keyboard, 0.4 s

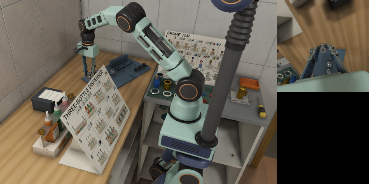R -226 741 1217, -1 100 0, -91 -1 41, 34. Base. Camera 1722, 4 57 82, 100 -7 0

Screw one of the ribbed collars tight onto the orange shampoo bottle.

> a25 r47 s97 x10
